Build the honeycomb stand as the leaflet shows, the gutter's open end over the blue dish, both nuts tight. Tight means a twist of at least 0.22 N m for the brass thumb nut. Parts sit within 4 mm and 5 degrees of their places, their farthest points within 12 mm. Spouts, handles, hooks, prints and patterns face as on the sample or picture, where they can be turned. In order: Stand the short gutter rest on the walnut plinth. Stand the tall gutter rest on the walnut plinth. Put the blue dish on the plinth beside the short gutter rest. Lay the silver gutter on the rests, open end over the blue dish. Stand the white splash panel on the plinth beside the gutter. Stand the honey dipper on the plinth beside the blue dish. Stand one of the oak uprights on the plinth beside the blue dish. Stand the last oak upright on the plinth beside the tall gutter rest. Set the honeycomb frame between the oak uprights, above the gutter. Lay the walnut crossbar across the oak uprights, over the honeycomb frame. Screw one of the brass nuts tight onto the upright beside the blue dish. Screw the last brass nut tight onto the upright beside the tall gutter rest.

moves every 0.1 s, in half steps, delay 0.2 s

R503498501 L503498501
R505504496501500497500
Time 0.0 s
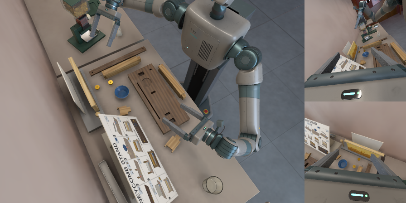C565 R429702437460564435423514562128e450716543 L524703334426519565566537565128e631750312

R507512489502502495500
R510524480506502492500
R511532471508504487500e488436515
R513540466509504484500e488416515
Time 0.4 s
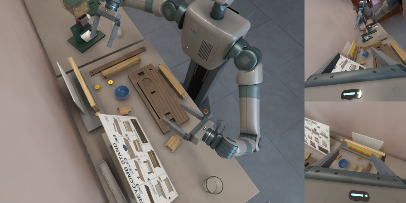C565 R430704436461566436423516562128e450714544 L524703334426519565566537565128e631750312

R513544464509506482500e482432498
R515546463510506481500e469478466
R514548461510506481500
R515550459510504481500
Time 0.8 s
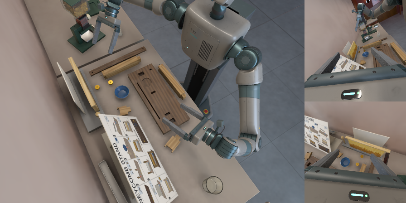C565 R432711430466573441427519565128e447703543 L524703334426519564566537565128e631749312

R516550456510504481460
R520562448515508478460
R527578433520510472469
R532594417524514466500e457556350
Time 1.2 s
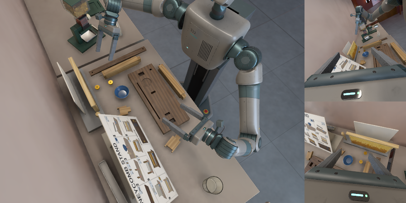C565 R433718424472579445430523568095e442708534 L524703334426519565566537565128e631750312

R534602410528514465500e461530361
R533604408530516464500e467512370
R534604411530516466500e473504376
R534604411530518466500e483514373
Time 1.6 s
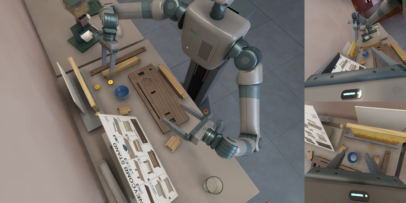C565 R438736409486591460442525577079e434717508 L524703334426519564566537565128e631749312

R533604412531518468500e489512372
R533604412531518468500e496514370
R532602410534518469500e500508368
R533602412534520471500e510514365
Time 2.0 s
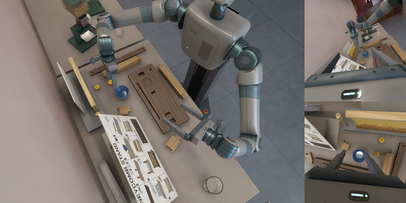C565 R443753394501597477454521586079e431719487 L524703334426519564566537565128e631749312

R533600412535520473500e518516360
R530594417534518475500e521508367
R528586424531516479500e527508374
R521566440524514483500
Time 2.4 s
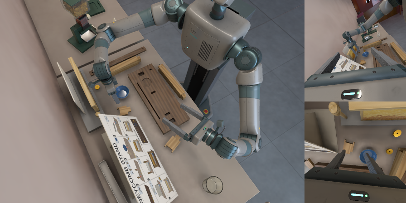C565 R448769380516599496466509594079e433721466 L524703334426519564566537565128e631749312

R517548458518510490500
R508528476509506495500
R505512490
hold
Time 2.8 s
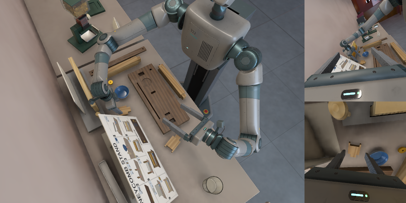C565 R451779371524597507473500596079e437722452 L524703334426519565566537565128e631749312

hold
R501498502500500500500
hold
R501498502
R501502502
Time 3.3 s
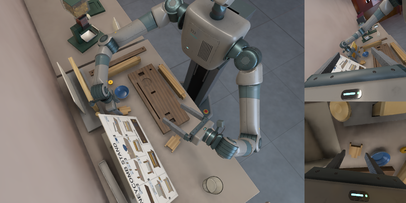C565 R451779370525597507473500596079e437722451 L524703334426519565566537565128e631750312

R503508503
R506522504
R508538506
R511552507
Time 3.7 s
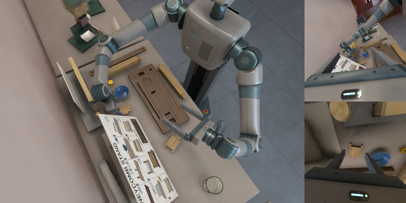C565 R451781371525597507473500596079e437723451 L524703334426519565566537565128e631750312

R513560506
R512556504
R510542505
R508530504
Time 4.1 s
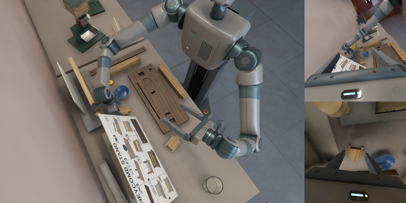C565 R453790371525597507473500596079e439727452 L524703334426519565566537565128e631750312

hold
hold
hold
R501498502500500500460
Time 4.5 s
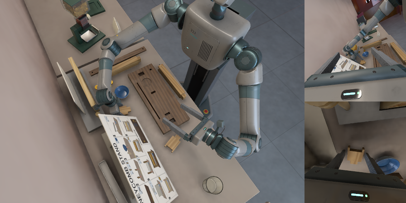C565 R453793371525597507473500596079e439729452 L524703334426519565566537565128e631749312

R501498502500500500460
R501498502500500500460
R501498502500500500490
R501498502500500500490
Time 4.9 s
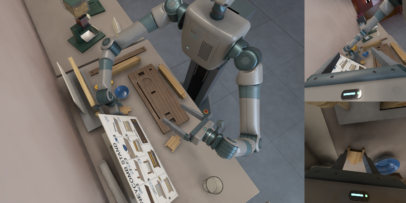C565 R453794371525597507473500596060e439729452 L524703334426519565566537565128e631750312

R501498502500500500490
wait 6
R501496504
R502496506
hold
hold
hold
R501494502
R501486502
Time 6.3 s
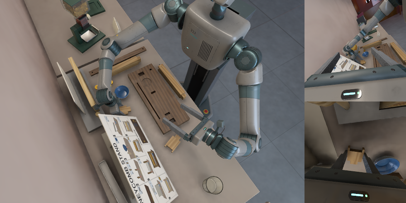C565 R454793372525597507473500596060e439729452 L524703334426519565566537565128e631750312

R501472502
R503460503497498499500
R506452504493494498500
R511448507488490496500
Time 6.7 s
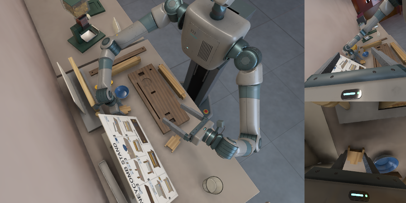C565 R454790372525597507473500596060e439728452 L524703334426519565566537565128e631750312

R519450510480482492500
R524454515475476490500
R529460517469470490500
R532460518467468490500
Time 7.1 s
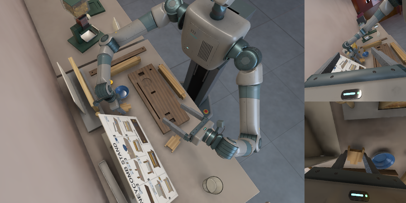C565 R456783373527596501465509593060e437726457 L524703334426519565566537565128e631750312

R533462520463466492500
R535460520463466492500
R535462520461466492500
R535462520460466495500
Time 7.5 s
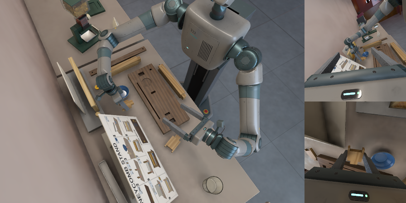C565 R461777375532594488450528582060e435727468 L524703334426519565566537565128e631750312

R535468522460466495500
R538470523459466498500
R540478524460468499500
R541484526458470502500
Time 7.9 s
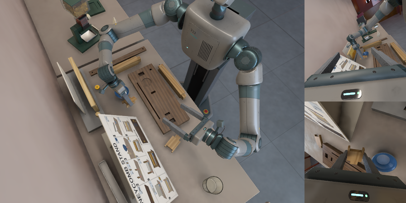C565 R467771378538589474437546562060e435729479 L524703334426519565566537565128e631750312

R543490525458470502500
R544492527459470504500
R544494527457472505500
R544494527456472507500
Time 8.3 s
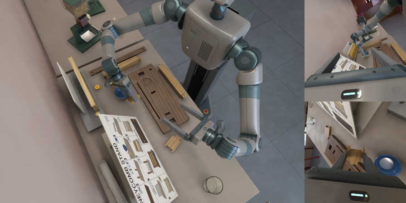C565 R473769382542582461427556539060e436732491 L524703334426519565566537565128e631750312

R544494529456474507500
R544492529457474509500
R544492529457476511500
R544492527455476512500
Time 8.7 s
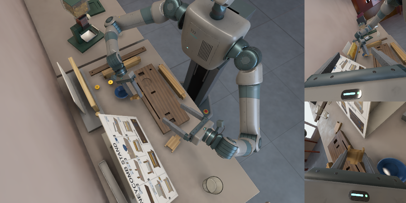C565 R480769386545573449420559513060e440734504 L524703334426519565566537565128e631750312

R542492528454478514500
R542494528454478514500
R542494530455480516500
R544494529455482516500
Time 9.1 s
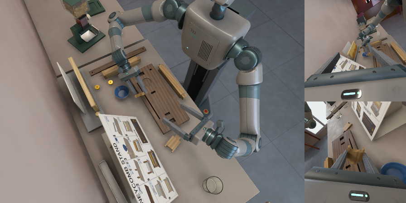C565 R487768390548562438416553489060e444735516 L524703334426519565566537565128e631750312

R542496528455484518500
R542500528454484519500
R540504528454484520500
R540506528454486520500
